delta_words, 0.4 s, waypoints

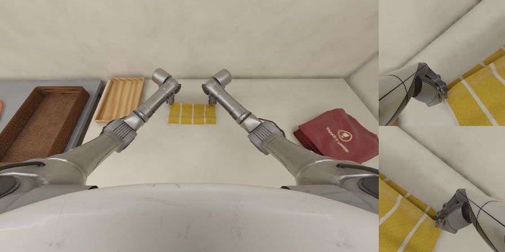R 143 693 564, -1 95 -32, 2 32 95, 0, tips 17 42 135, 27 52 135, 5 53 136, -11 51 131. L -119 695 572, -1 95 -33, -3 -33 -94, 0, tips 18 -48 133, 27 -59 136, 7 -58 135, -11 -52 132. Base. Head 0 60. Camera 740, 0 87 49, 100 0 0

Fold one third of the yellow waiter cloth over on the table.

R right 1 down 13 away 11 tipnear 1t503524490i495489495m500492496r500500500 L right 1 down 11 away 9 tipnear 1t501485493i496513495m500506497r500500500 B500500500 E500500
